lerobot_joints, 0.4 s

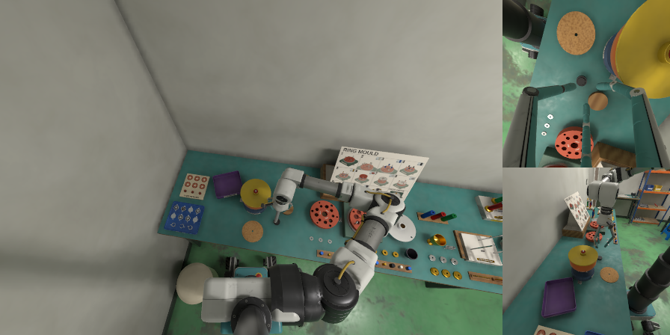R joints 67 50 -89 116 -112 81 -96, 371 -140 143, 0 0 -100, 96 -27 0, 48, tips 0 -30 199, 26 15 200, -26 15 200. Torso joints 488. Base. Camera 41 -10 1225, 48 0 -87, -1 -100 0
{"j1.pos": 66.9, "j2.pos": 49.7, "j3.pos": -89.5, "j4.pos": 116.5, "j5.pos": -111.6, "j6.pos": 81.4, "j7.pos": -95.9, "grip.pos": 27, "thumb_x.pos": 0.0, "thumb_y.pos": -30.1, "thumb_z.pos": 199.2, "index_x.pos": 26.2, "index_y.pos": 15.2, "index_z.pos": 199.8, "middle_x.pos": -26.0, "middle_y.pos": 15.3, "middle_z.pos": 199.6, "t1.pos": 488.0, "forward.pos": 0.0, "left.pos": 0.0, "turn_left.pos": 0.0}

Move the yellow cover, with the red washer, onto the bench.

{"j1.pos": 73.7, "j2.pos": 39.2, "j3.pos": -82.8, "j4.pos": 108.0, "j5.pos": -102.9, "j6.pos": 90.8, "j7.pos": -80.5, "grip.pos": 27, "thumb_x.pos": 0.0, "thumb_y.pos": -29.5, "thumb_z.pos": 199.2, "index_x.pos": 26.3, "index_y.pos": 15.3, "index_z.pos": 199.8, "middle_x.pos": -26.2, "middle_y.pos": 15.4, "middle_z.pos": 199.6, "t1.pos": 488.0, "forward.pos": -0.1, "left.pos": -0.1, "turn_left.pos": 0.0}
